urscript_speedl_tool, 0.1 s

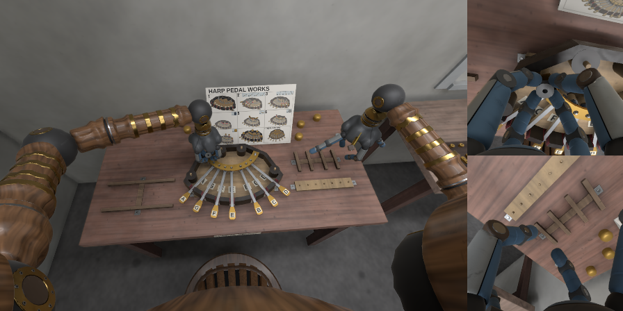R 456 734 480, 0 100 0, -10 0 99, 38, tips 0 -29 179, 143 0 160, 0 28 179, -146 0 158. L -115 823 510, 0 100 0, 52 0 86, 23, tips 0 21 178, 21 1 179, 0 -21 179, -21 0 179. Base. Head -4 58. Camera 934, 0 85 53, 100 0 0

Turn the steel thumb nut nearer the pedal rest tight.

speedl(in_tool([0.000, 0.000, 0.000, 0.00, 0.00, 0.00]), a=5) # right
rq_move(205) # right
set_thumb([0.000, 0.000, 0.000]) # right
set_index([0.000, 0.000, 0.000]) # right
set_middle([0.000, 0.000, 0.000]) # right
set_ring([0.000, 0.000, 0.000]) # right
speedl(in_tool([-0.001, -0.001, -0.008, 0.01, 0.00, 1.95]), a=5) # left
rq_move(244) # left
set_thumb([0.000, 0.000, 0.000]) # left
set_index([0.000, 0.000, 0.000]) # left
set_middle([0.000, 0.000, 0.000]) # left
set_ring([0.000, 0.000, 0.000]) # left
set_base([0.000, 0.000, 0.00])
set_head([0.00, 0.00])
